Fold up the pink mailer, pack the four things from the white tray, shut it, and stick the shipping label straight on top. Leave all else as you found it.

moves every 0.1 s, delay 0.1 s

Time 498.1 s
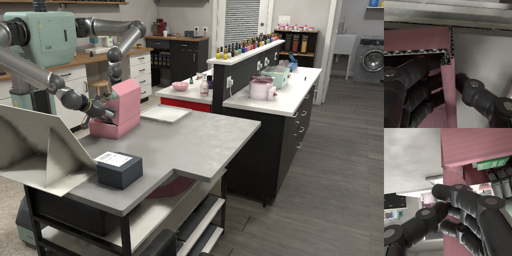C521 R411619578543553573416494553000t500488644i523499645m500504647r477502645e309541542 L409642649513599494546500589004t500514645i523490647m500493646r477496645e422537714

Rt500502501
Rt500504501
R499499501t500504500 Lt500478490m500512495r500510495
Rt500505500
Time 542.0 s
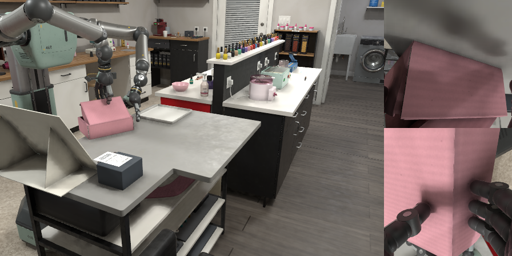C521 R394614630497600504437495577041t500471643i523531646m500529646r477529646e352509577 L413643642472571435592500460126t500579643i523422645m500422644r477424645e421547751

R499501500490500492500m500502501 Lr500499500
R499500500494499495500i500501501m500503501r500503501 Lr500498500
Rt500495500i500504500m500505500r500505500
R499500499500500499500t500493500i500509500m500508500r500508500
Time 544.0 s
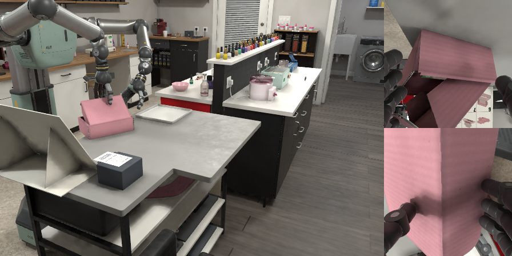C521 R394615630503600496437505577072t500455645i523543647m500544646r477543647e353507580 L420629649470577444580489441096t500560645i523449647m500446647r477449647e420535755

L509496488503515489500t500492500i500505500m500505500r500504500e507483468
L508496488503515489500t500492500i500503500m500505500
L508496488503515489500t500497500i500501500m500501500r500501500
L509496488504515489500t500496500i500505500m500506500r500504500
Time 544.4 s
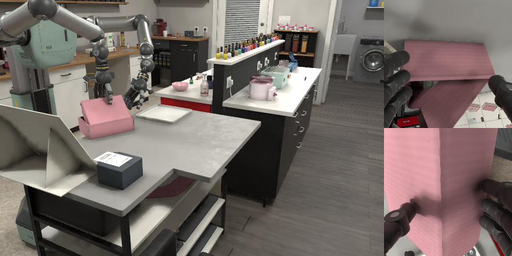C521 R394614630503600496436505577072t500455645i523543647m500544646r477543647e353507581 L424628645471583453565481426085t500554645i523451647m500451646r477451647e423528742

L509496488504515489500t500501500i500501500m500501500r500501500
L509496488503515489500t500497500r500501500
Ri500499500 L509497488503515489500t500497500i500501500m500501500r500501500
L508497489503515489500t500489500i500504500m500504500r500505500e498494472
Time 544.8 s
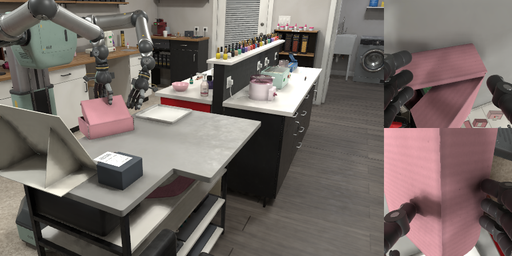C521 R394614630503600496437505577072t500455645i523543647m500544646r477543647e353507581 L428627640475590464542476413082t500552645i523453647m500453647r477453647e422522729

L508496488503515489500t500497500i500499500m500499500r500499500e498497474
Ri500500501 L508496488503515488500r500499500e496493472
L508496488503514488500e495493471
L508497489504514489500i500499500m500499500e496499476
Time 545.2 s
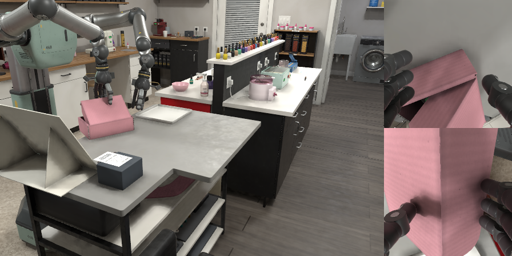C521 R394614630503600496437505577072t500455645i523543647m500544646r477543647e353507581 L433626635485595474514476404079t500549645i523453647m500453647r477453647e421519719

L509496488503515489500e495498475
Ri500500499 L508497489503515489500e493495473
L508497489503515489500e494499477
L505499489503514490500e494501478
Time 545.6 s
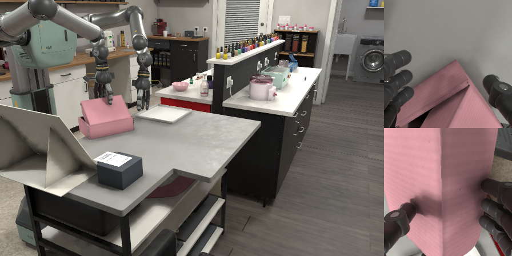C521 R394614630503600496437505577072t500455645i523543646m500544646r477543647e353507581 L437625630495598480488480403079t500549645i523453647m500453647r477453647e419518709

L501503489503512491500e494502479
L491512490502507494500e496508482
L481521491e498513486
L477525491
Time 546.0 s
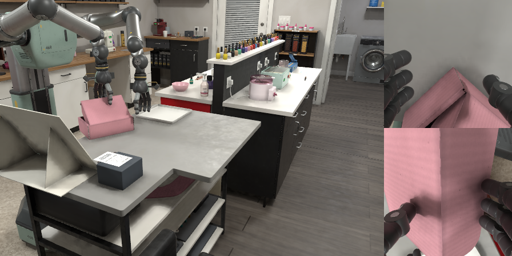C521 R394614630503600496437505577072t500455645i523544646m500544646r477543647e353507581 L434630626499599483478483404079t500549645i523453647m500453647r477453647e417520702

L478523493
L482522497
Ri500500501 L488518500
L494510502
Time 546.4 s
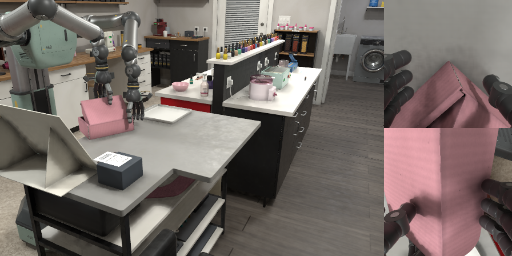C521 R394614630503600497437505577072t500455645i523544646m500544646r477543647e353507581 L427640624499599483479483404079t500549645i523453647m500453647r477453647e417526699

L498502502
hold
Ri500499500
R499500500
R500502497499503499500
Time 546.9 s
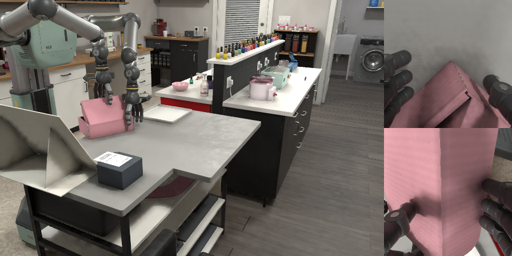C521 R394614630503600496436505577072t500455645i523544647m500544646r477543647e353507581 L426641624500599483479483404079t500549645i523453647m500453647r477453647e417526699

R501505493498505499500
R501505491498503499500
R500504491498500498500
R496502489499495499500
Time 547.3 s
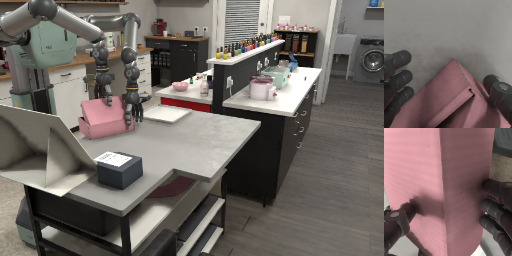C521 R395616626505600494440508579072t500455645i523544647m500544646r477544647e353508580 L427641624499599483479483404079t500549645i523453647m500453647r477453647e417526699

R494500487499490499500
R494500487500488499500
R494500487500488500500e491496491
R495500486500488500500e491495492 Lt500500499
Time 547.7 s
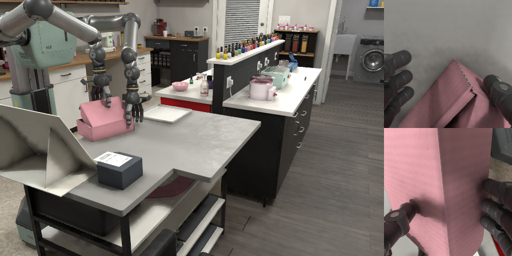C521 R393617621506600494429508570072t500455645i523544647m500544646r477544647e349506575 L426641624499599483479483404079t500549645i523453647m500453647r477453647e417526699

R496499486500487500500i500498499
R496499486500487500500
R497500487500488500500
R498500486500488500500i500499500
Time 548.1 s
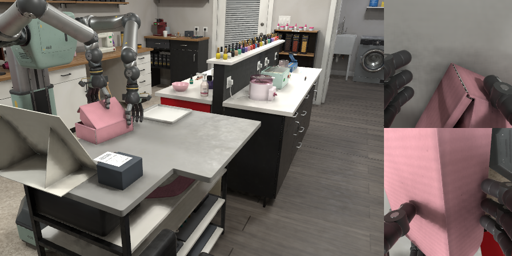C521 R391617615507600496417508555072t500454645i523543646m500544646r477544647e345505571 L426641624499599483479483404079t500549644i523453647m500453647r477453647e417526699

R498500487500488499500
R498500492r500499500 Lt500500501
R499500497500498500500i500499501
hold
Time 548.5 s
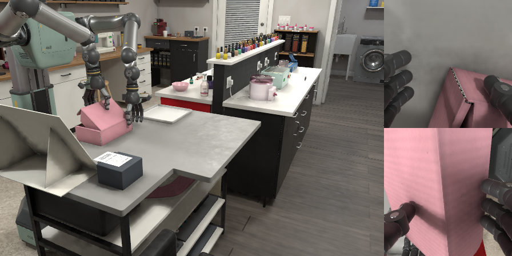C521 R391617610508600497411509544072t500454645i523543646m500544646r477544647e342505568 L426641624499599483479483404079t500549645i523453647m500453647r477453647e417526699

hold
R501503500499499498500
R502507499498499497500t500501500 Lt500499500
R503509498498500497500i500499500
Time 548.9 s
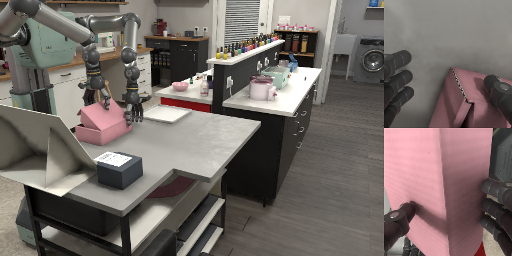C521 R391618610509599496410510543072t500454645i523544647m500544646r477544647e343505569 L426641624499599483479483404079t500550645i523453647m500453647r477453647e417526699

R505508498499500497500
R505507498499500497500
R505507498498500496500 Lt500500499
R503509499497500495500i500498500
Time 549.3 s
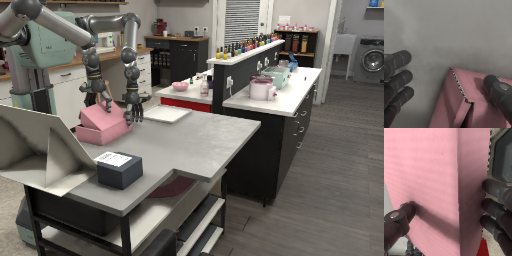C521 R394622609514599493411516543072t500455645i523544647m500544646r477544647e344508569 L426641624500599483479483404079t500549645i523453647m500453647r477453647e417526699

R501509500497500493500m500499500e502511497
R499509501497500492500e501516494
R498509501497500493500e502515495
R498508502498500495500m500498500
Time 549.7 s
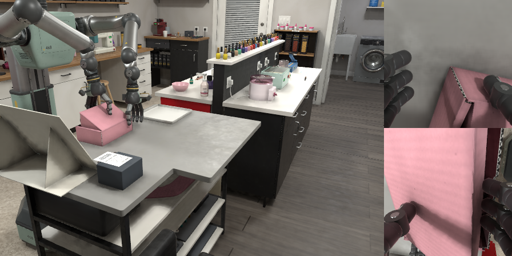C521 R394626609523597489413526542072t500455645i523544647m500544646r477544646e345512567 L427641624499599483479483404079t500549644i523453647m500453647r477453647e417526699

R498507502500500499500i500497500
R498504502503500506500m500498501
R499500501505500511500 Lt500500501
R500499501504500509500t500501501
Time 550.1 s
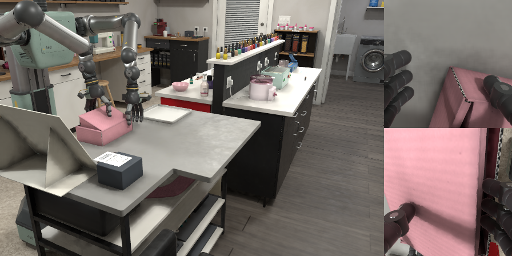C521 R393627609520598491412522543073t500454644i523544647m500545647r477544647e345514567 L427641624500599483479483404079t500549644i523453647m500453647r477453647e417526699

Rm500497500
R499501501r500498500
Rt500502501
Ri500496500
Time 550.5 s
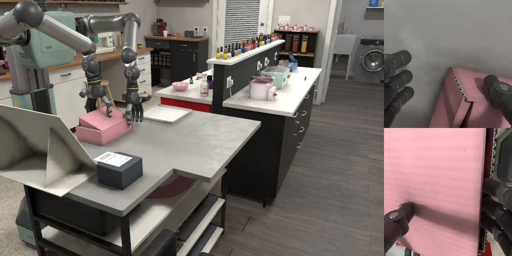C521 R393627609515599493411517543074t500453645i523544647m500544647r477544647e345514567 L427641624499599483479483404079t500549645i523453647m500453647r477453647e417526699

Rt500499501i500499500m500500499r500501501
R499502500502499504500t500495500i500504500m500504499r500505500
R498502499504498507500t500490500i500509500m500509499r500510500
R496502500504499509500t500484500i500513500m500513500r500513500
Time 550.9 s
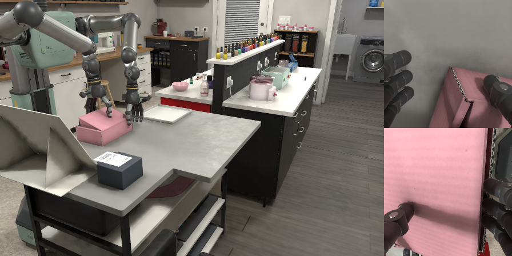C521 R393627609510599496410511542084t500448645i523550647m500550646r477551647e345514567 L427641624499599483479483404079t500549645i523453647m500453647r477453647e417526699

R493503502504499510500t500484499m500510500r500509499
R493503503504500509500t500487499i500506500r500505500
R494502503504500508500t500491499
R496502502503500507500t500495499 Lt500500499
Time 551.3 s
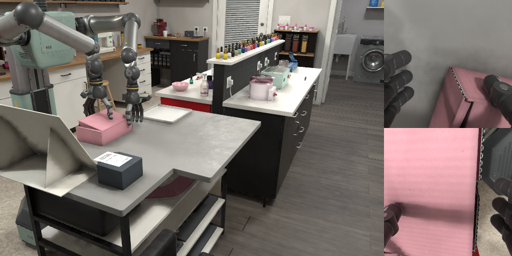C521 R390627610499600501409499542105t500435645i523558647m500557646r477558647e345515567 L427641624499599483479483404079t500549645i523453647m500453647r477453647e417526699

R498503502503500506500t500498499
R499503501502500505500t500501500r500499500
R499503501502500504500t500502500
Rt500503500
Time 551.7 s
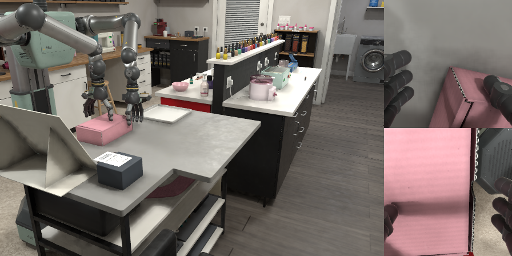C521 R390628610494600503410493542106t500434644i523558647m500557646r477558647e347516568 L426641624499599483479483404079t500549644i523453647m500453647r477453647e417526699

R499502501501500503500t500505501
R499502501t500506501 L499499500
Rt500506501
Rt500507502 Lt500500501
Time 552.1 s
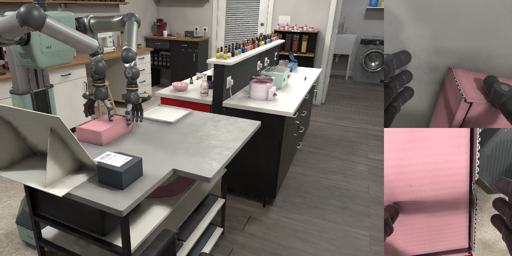C521 R391628610493600503410493543104t500436644i523558647m500557646r477557647e347517568 L426641624499599483479483404079t500549644i523453647m500453647r477453647e417526699

Rt500508502
R496502502t500508502 L500498501
R493502503t500509502 L503490500
R491502504t500509502 L507479500
R490502505 L510468504
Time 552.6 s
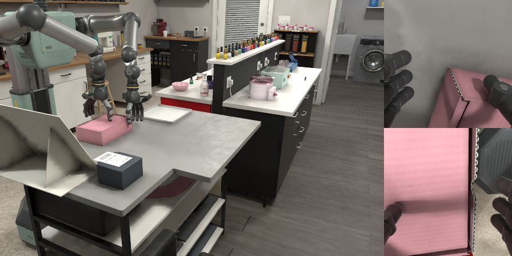C521 R390628610494600503410493543101t500439645i523558647m500557646r477557647e347516568 L428637624500599483479483404079t500549645i523453647m500453647r477453647e417524700

R490502505t500508501 L510462510500499500500
R492497504 L507464515500495500500
R494491502t500508501 L503470518500491501500
R497485500501501501500t500502500 L499477521500486501500
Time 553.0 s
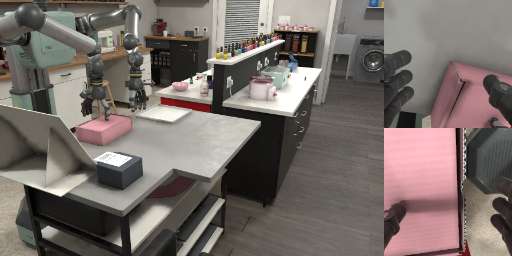C521 R387627612492600504410492542095t500445646i523558647m500557646r477557647e346516567 L431622630500598483486483403079t500549645i523453647m500453647r477453647e418515708

R497479497500503500500t500497500e493486498 L496481524500482501500
R496473492499508497500t500495499 L495483524500481501500
R495468488497513495500 L495483524501482501500
R494466485497515494500 L495482523501481501500
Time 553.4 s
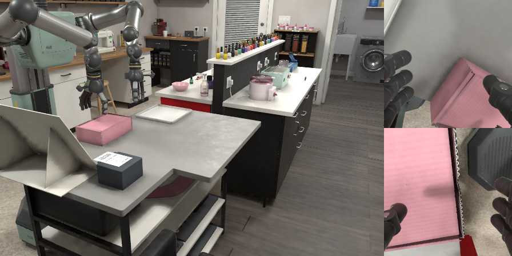C521 R386616608497600502415496553097t500443645i523558647m500557646r477557647e339509563 L430614640504599483513483402079t500549645i523453647m500453647r477453647e419510719

R494466484497515495500 L496483523501481501500e499490519
R494467484497515495500t500499500 L496483523500482501500e498490519
R494468487497514495500 L496483524500482501500
R496480492498509497500 L495483525501481502500
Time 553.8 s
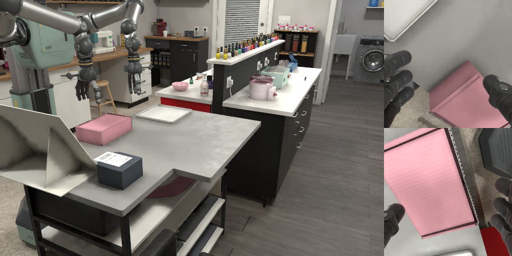C521 R383602601505600498429505570099t500441645i523558647m500557646r477557647e328502559 L429607650507599485540483410079t500549645i523453647m500453647r477453647e418506729

R498493498499503499500 L496484522501483501500
L498490513500490501500
L499496505500496501500
hold
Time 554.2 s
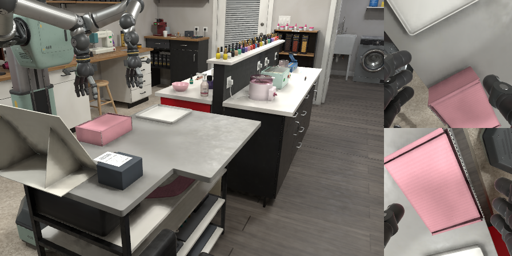C521 R383600601506600497431506572099t500441645i523558647m500557646r477557647e327501558 L428603656508599487555485418079t500549645i523453647m500453647r477453647e418504735

hold
B500500499
R499499501 B495500489
B488499472
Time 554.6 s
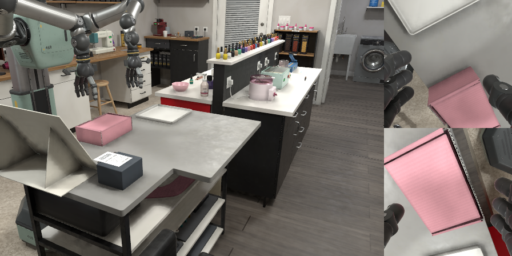C521 R381600599506600497432506574099t500441645i523558647m500557646r477557647e325501558 L427603653507599487553485416079t500549645i523453647m500453647r477453647e418504733

B480498456
B475498445
B474498442
B476499445
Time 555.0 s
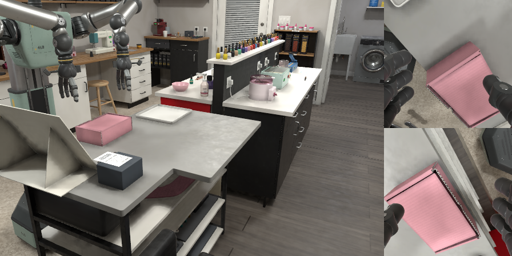C521 R358600592506600496444506582099t500441645i523558647m500557646r477557647e296501559 L411602638506599486540485410079t500549645i523453647m500453647r477453647e414504718

B482499458
L503502501500500500500 B490499476
hold
hold
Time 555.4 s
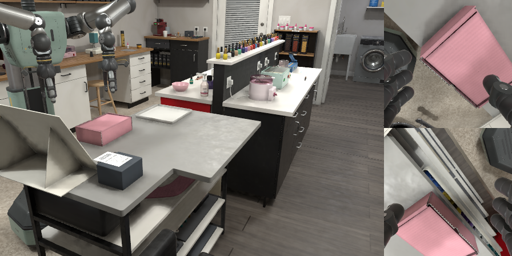C521 R345600589506600496451506587099t500441645i523558647m500557646r477557647e281501561 L402602631505599486533485407079t500549645i523453647m500453647r477453647e412504709

L501500501
hold
hold
hold
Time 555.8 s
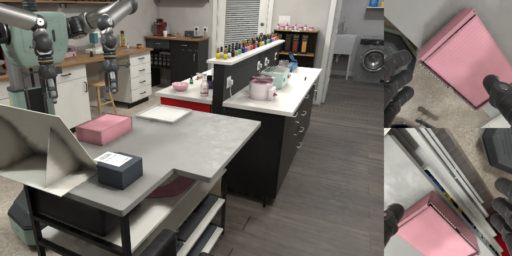C521 R346600589505600496450506587099t500441645i523558647m500557646r477557647e281501561 L403603631505599486533485407079t500549645i523453647m500453647r477453647e412504710

hold
hold
Lr500499500
R499499501 L499499501t500504501i500496501m500496501r500495501
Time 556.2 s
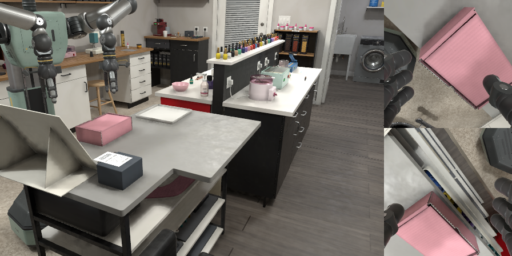C521 R346600588505600496450506587099t500441645i523558647m500557646r477557647e281501561 L403603631505599486533485407079t500549645i523453647m500453647r477453647e412504710

Lt500513502i500490502m500490502r500487502
Lt500521501i500479501m500479501r500483501
Lt500520500i500478499m500478499r500483500
Lt500516498r500485498
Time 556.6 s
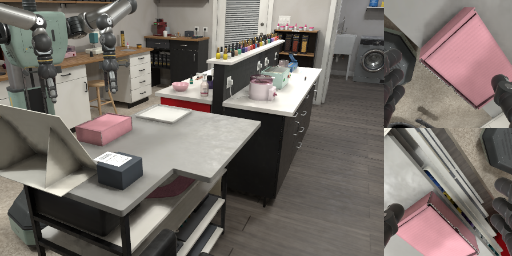C521 R346600589505600496450506587099t500441645i523558647m500557646r477557647e281501561 L403603631505599486533485407120t500569647i523431648m500431648r477434648e412504710

hold
Li500497499
hold
R502500501500501499500t500502500i500499500m500498500r500499500 L500499502500499500500t500499500i500501500m500502500r500501500
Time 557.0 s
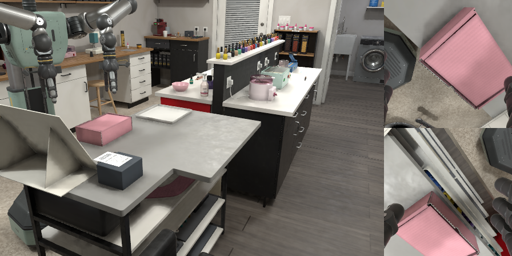C521 R346600589505600496450506587099t500441645i523558647m500557646r477557647e281501561 L403603631505599486533485407126t500575645i523427647m500427647r477427647e412504710

R515501504504504494500t500506500i500496500m500494500r500496500 L504498506498493501500t500495500i500505500m500505500r500505500
R528503507507507489500t500509500i500492500m500491500r500492500 L508498511496487503500t500492500i500509500m500508500r500509500
R534503506509508486500t500511500i500490500m500489500r500490500 L510498514496484504500t500490500i500511500m500510500r500510500
R536502506509509486500i500489500m500488500r500489500 L511497514496484504500t500490500i500511500m500511500r500511500
